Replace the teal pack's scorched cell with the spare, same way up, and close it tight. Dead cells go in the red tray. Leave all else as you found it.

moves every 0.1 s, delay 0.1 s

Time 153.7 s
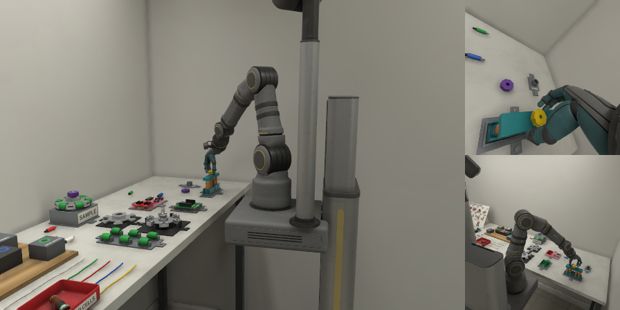C510 R475588656500600499447501585043t513511605i520567605m505567605e525495582

R499499501501466500500e518503518
R498499501500460500500
R499498502500453501500
R498498501500445501500
R499498501500439502500
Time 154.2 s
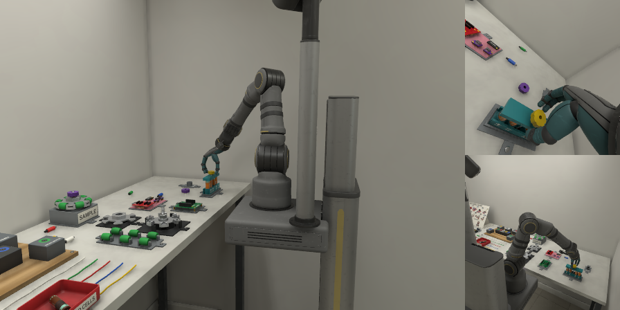C510 R475588656501600499413501549043t513511605i520567605m505567605e530497589

R499499501500435501500
R501500501500434501500
R501501501500434500500
R501501500500434500500
R500501500500434500500
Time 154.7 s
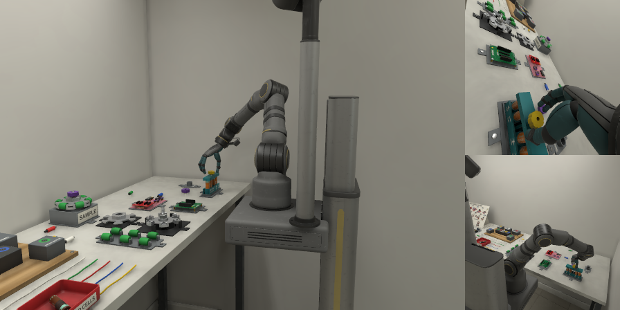C510 R475588657500600500409500459043t513511605i520567605m505567605e536507608

R500501500500434499500
R500501500500434499500
R500501500500436499500
R500501500500442499500
R500500499500453499500
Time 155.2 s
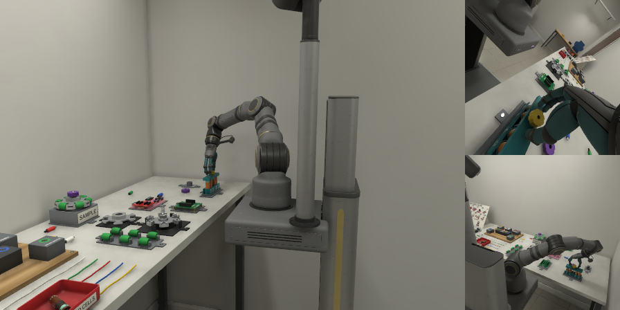C510 R475588657499600500480500402043t513511605i520567605m505567605e526522623

R499499499500470499500
R499499499
hold
hold
hold
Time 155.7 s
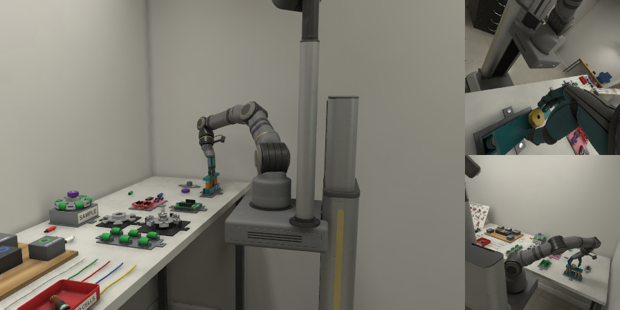C510 R475588657500600500515500401043t513511605i520567605m505567605e519527624

R500500500500501500500t500504500i500497500m500497500
Rt500506500i500495500m500495500
R500500500500502500500i500495500
R500499500500502500500t500505500i500495500m500495500
R500499500500502500500t500504500i500495500m500495500
R500499500500502500500t500504500i500495500m500495500
R499500500500502500500t500504500i500495500m501495500
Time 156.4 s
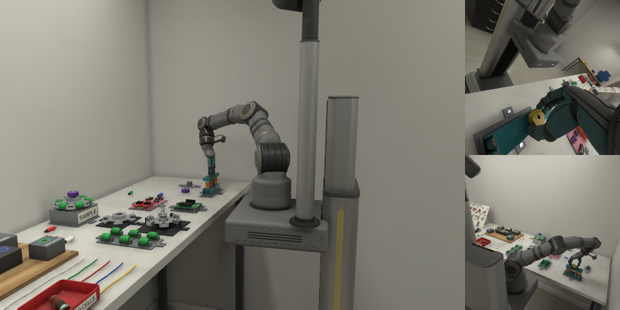C510 R475588657500600500512500401029t513518605i520560605m505560605e519527624

R499500500500504500500t500505500i500495500m501495500
R499500500500512500500t499500500i500494500m500495500
R500500499500523500500t500501500i500499500m500499500
R500500500500540500500t501509498i499496499m500497499
R500500500500553500500t502517495i498494497m500494497
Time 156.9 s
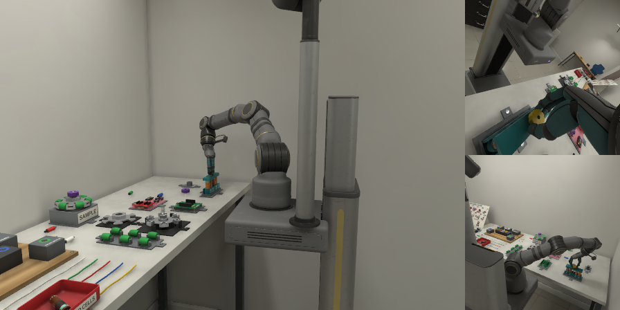C510 R475588657500600500495500400023t512520605i521555606m506555606e523525624

R500500500500562500500t503522493i498491497m499492496
R500499499500566501500t503520494
R500499499500567501500i499489497m499491497
R500499499500567501500
R500499500499567500500t504520494m500492497
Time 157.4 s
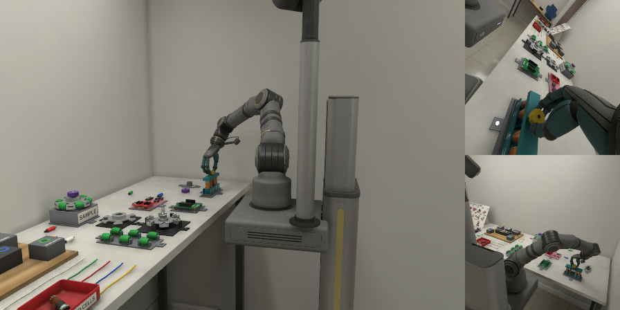C510 R475588657500600501426501433019t512522604i520555605m505554605e533513616

R500500500499567500500
R500500500500567500500
R500500499500566500500
R500500499501561500500
R500500499501555500500
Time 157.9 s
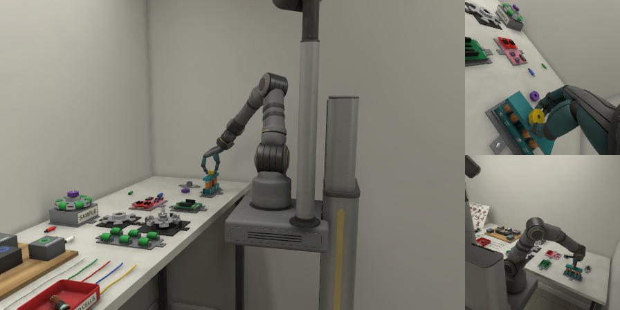C510 R475588657500600500403501523019t511522604i521554605m505553605e534500597

R500500499501549500500
R499500499501540500500
R498500499501533501500
R498500499500528501500
R498500498500526501500t505519494
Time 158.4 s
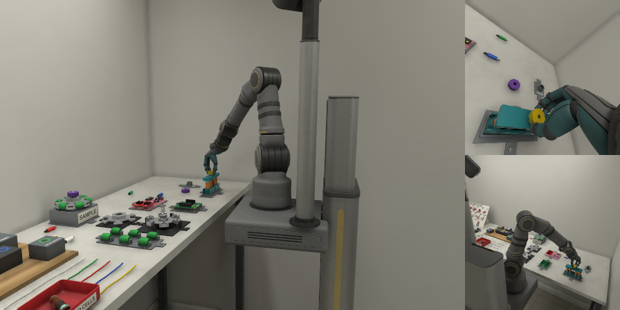C510 R476589657500600500442500582019t512523604i521554605m505554605e525495583

R498500498500528500500
R498500499500533499500
R498500500500539499500
R498500501501545499500e477505499
R498500501501553499500
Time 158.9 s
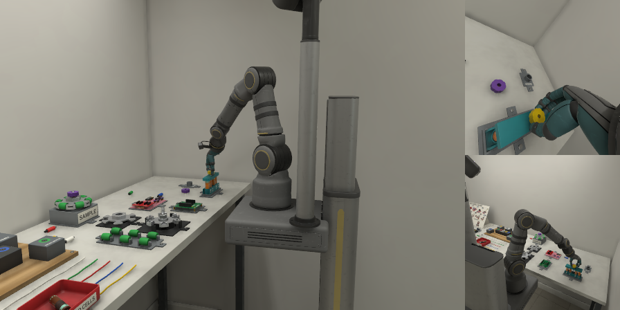C510 R475588657499600498479501598019t512523604i521555606m505554605e521495580

R498499500501559498500
R499499500501564498500
R499500500501566498500
R499500500501567499500
R498500500500567499500
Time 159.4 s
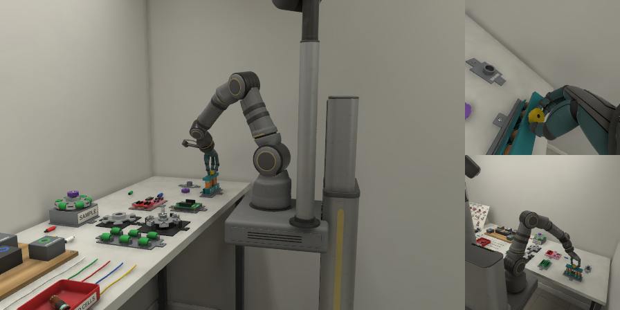C510 R475588657499600500558501582019t513523604i521555606m505553605e507500583

R499500500500567499500
R499500500499567499500
R499500500499567499500
R499500500499564500500t505519494i497488496
R499500500499557500500
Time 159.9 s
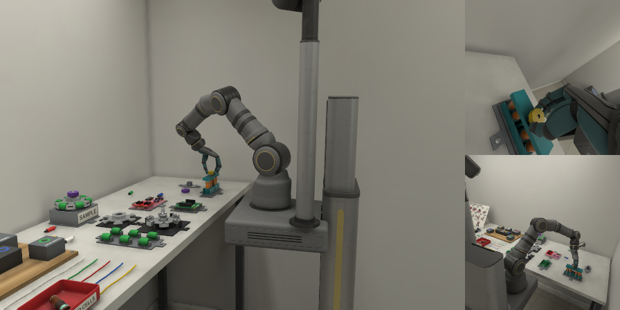C510 R475588657499600501600501499019t513523604i521555606m505553605e492514594

R500500500499545499500
R500500501499528499500
hold
hold
hold
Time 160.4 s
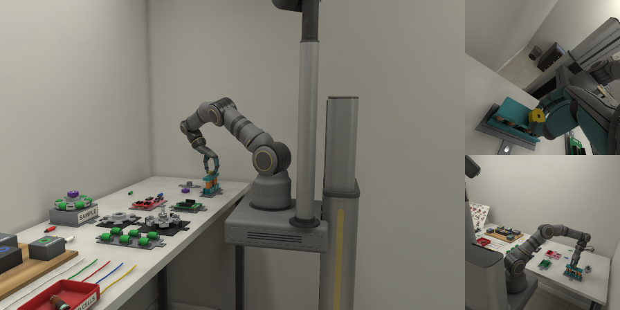C510 R475589657500600500582500443019t514522604i519555606m505553605e490523604

Rt502519494
R500500500500500500500t502518495i499489497m500493498
Rt501508498i500495499m500497499
R500500500500499500500t501500500i500501500m500500499
R500500501500497500500t500499500m500501500
R500500501500495500500t500499500i499502500m500502500
R500499501500488500500t500498500i500502500m500502500
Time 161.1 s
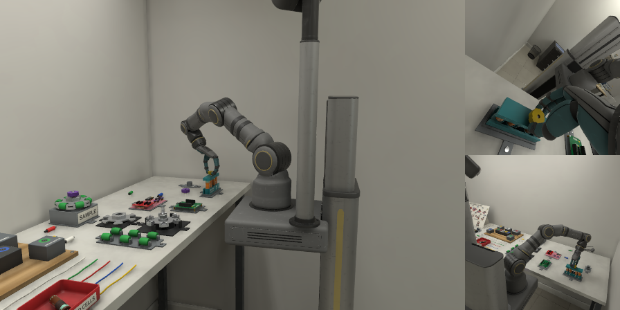C510 R475589657500600500582500443022t514521605i520557606m505554605e490523604

R500499500500479500500t500496500i500504500m500504500
R500499500500464500500t500491500i500508500m500511500
R500499499500450500500t499492500i500508500m500512500e507473474
R499498499500440499500t499495500m500507500
R499498499500435499500
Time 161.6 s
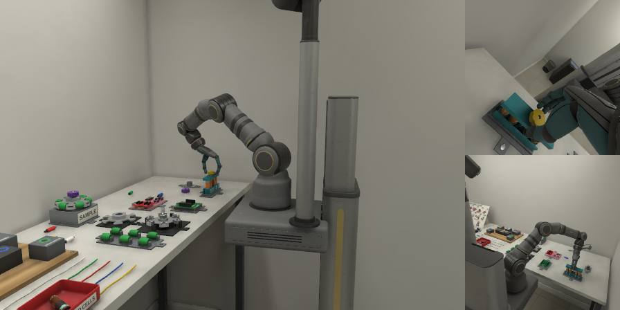C510 R475589657499600500597501476039t514513605i520564606m505565605e490518598

R499498500500433499500
R499499500500433500500
R499499500500433500500
R499500499500434500500
R499500499500434500500
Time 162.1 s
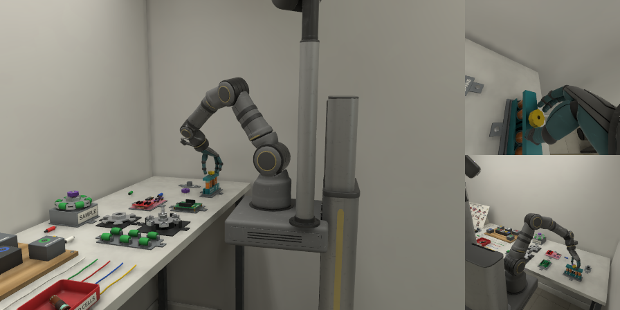C510 R475588657500600500576500565043t513511605i520567606m505567605e501503585

R499500499500434500500
R500500499500439500500
R499500499500446501500
R499500499500453501500
R499499500500459501500
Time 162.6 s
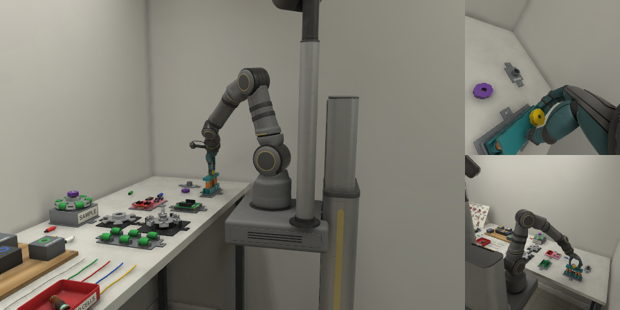C510 R475588657501600499496501600043t513511605i520567606m505567605e517496580

R500499501501465500500e518498506
R501499502502469500500
R501499502501471500500
R501499502501471500500
R499499501500467500500
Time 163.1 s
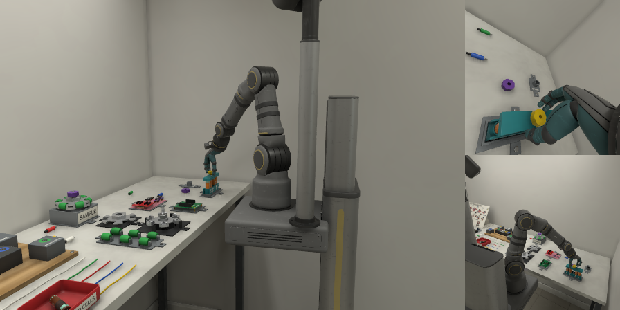C510 R475588656501600499447501585043t513511605i520567606m505567605e525495582

R498499501500460500500e520505524
R498498501500454501500
R499498502500446502500
R499498501500440502500
R499499501500436501500
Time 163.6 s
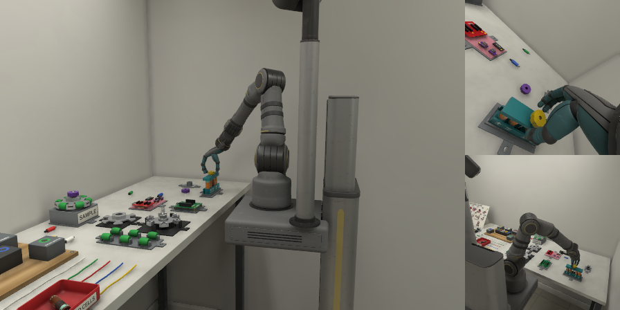C510 R475588656501600499410501543043t513511605i520567606m505567605e532497592

R500500501500434501500
R501501501500433500500
R501501500500433500500
R501501500500434499500
R501501500500434499500
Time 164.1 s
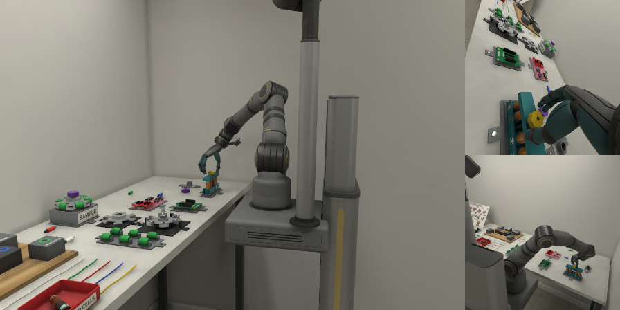C510 R475588657500600500413500451043t513511605i520567606m505567605e535510612

R500501500500434499500
R500501500500435499500
R500501500500442499500
R500500499500452499500
R499500499499469499500
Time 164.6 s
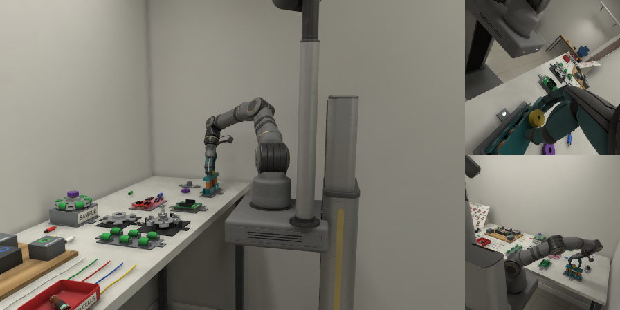C510 R475588657500600501487500401043t513511605i520567606m505567605e523524624

R499499499
hold
R500499500500499500500
hold
hold
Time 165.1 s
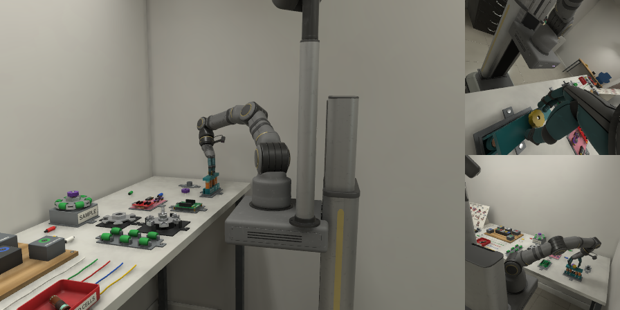C510 R475588657500600500514500401043t513511605i520567606m505567605e519527625

Rt500506500i500495500m500495500
R499500500500501500500
R499500500500502500500t500506500i500494500m500495500
Rt500505500i500493500m500495500
R500500500500502500500t500505500i500493500m500495500
R500500499500502500500t500505500i500493500m500495500
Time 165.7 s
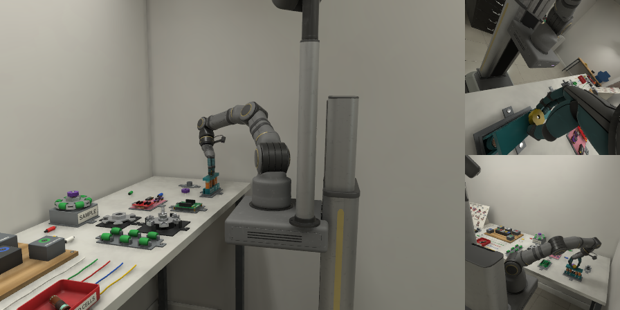C510 R475588657500600500513500401028t513519605i520558606m505560605e519527625

R500499499500503500500t500505500i500493500m500495500
R500499499500504500500t500500499i500498499m500495500
R500500500500512500500t500500499m500495500
R500500500500523500500m500495500
R500500500501540500500t501507499i500495499m500499499
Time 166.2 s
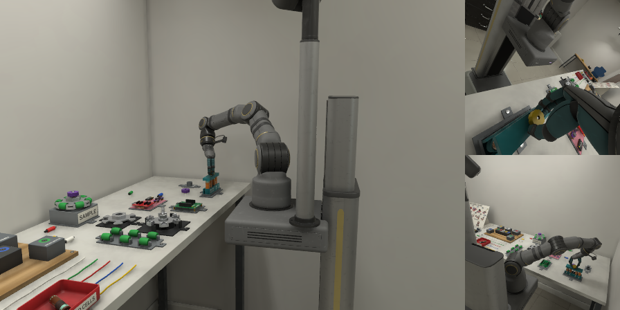C510 R475589657500600500504500400023t512519605i520555605m505554606e520527625

R500500500500553500500t502514497i499492498m500496497
R500499500500562500500t502521494i499489497m500493496
R500499500500566500500t503522494m500492496
R500499500500567500500t504520494
R500499500500568501500
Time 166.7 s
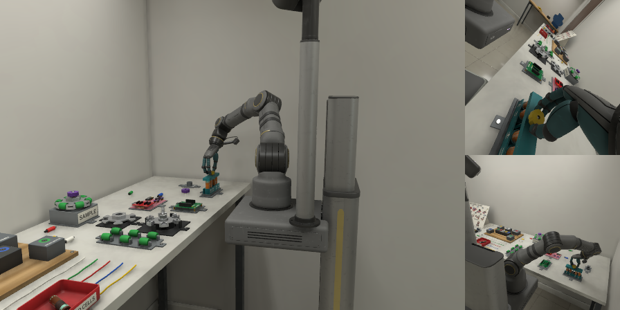C510 R475589657500600501433501426019t511521604i521553605m505553605e531517619

R500499500500568501500i497489497
R501500500500568501500
R501500500500567500500
R501500500500566500500
R501500500500561500500
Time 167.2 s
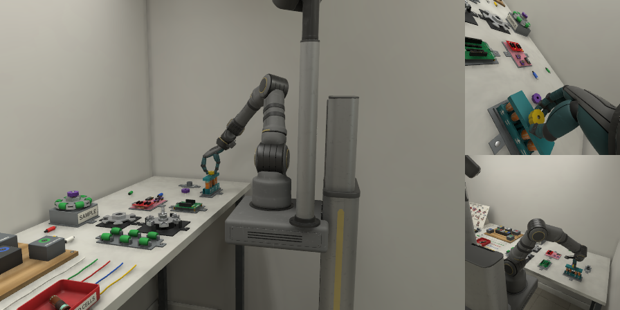C510 R475588657500600500401500513019t512521604i520553606m505553605e535502601

R501500499500556500500
R500500499500549500500
R499500499500541500500
R498500499501533500500
R498500498501528500500
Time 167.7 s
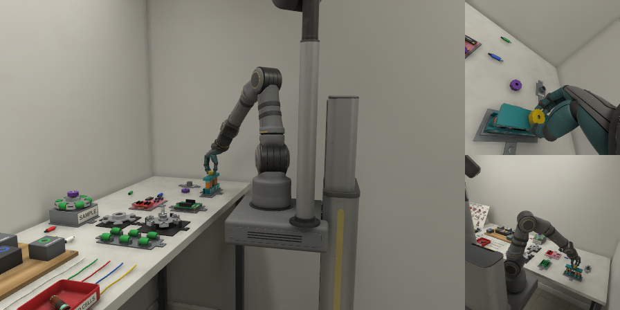C510 R476589657501600499435501576019t512522604i520554606m505553605e527496586

R498500498500526500500
R498500498500528500500t505519495i498488496m499491497
R499500499500534500500
R499500500501539500500
R499500501501545499500e476505498
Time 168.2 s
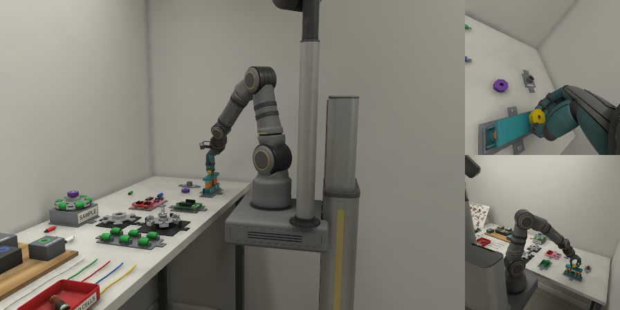C510 R475588657499600499473501596019t512522604i520554606m504554605e522495581

R499500501501553499500
R498500500501560499500
R499500500501565499500
R499500500500567498500
R499500500500567499500
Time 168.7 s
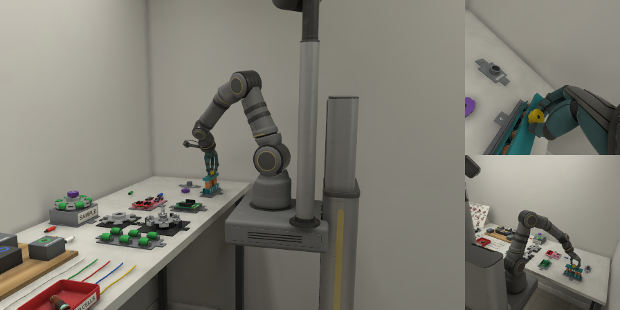C510 R475589657499600500550501587019t513521605i520554606m504552605e510498582

R499500499500567499500
R499500499500567499500
R499500499499567499500
R498500500499567499500
R499500500499564500500
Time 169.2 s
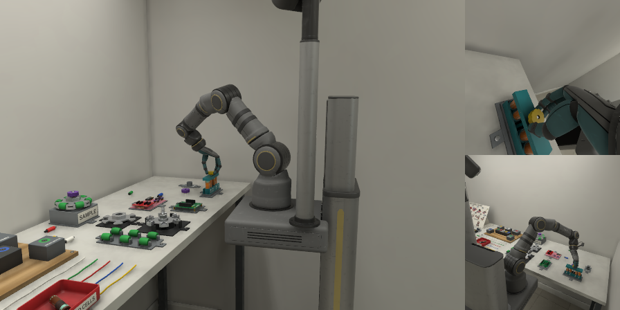C510 R475589657499600501600501508019t513521605i520554606m504552605e493511591

R499500500499557500500
R500500500499545500500
R499500500499528499500
R499500500499514499500
hold
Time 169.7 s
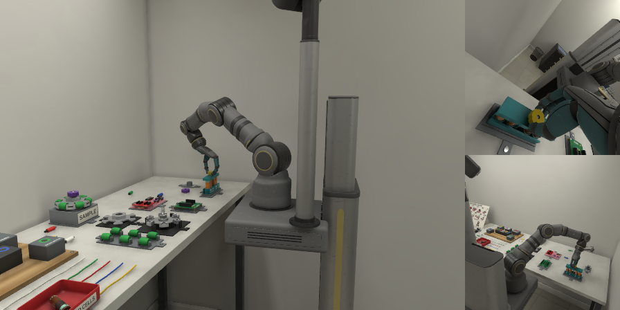C510 R475589657500600500583500445019t513521605i520554606m504552605e489522603

Rt502520494m501493497
hold
Rt501518494i498489496m500494497
R500500501t501508498i499495499m499497499
R500500501500499500500t500499500i500501500m499500500e504498501
R500500501500497500500t500499500m500501500
R500500500500495500500t500498500i500501500m500501500
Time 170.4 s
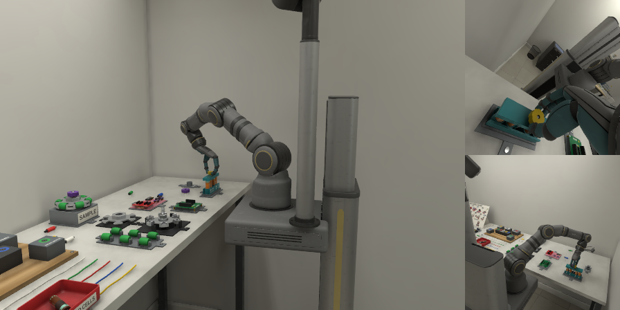C510 R475589657500600500582499443021t513521605i520555606m505553605e489523604

R500500500500488500500t500498500i500502500m500502500
R500499500500479500500t500496500i500504500m500504500
R500499500500465500500t500492500i500510499m500511500
R500499500500451500500i500510499m501511500
R500499500500440500500
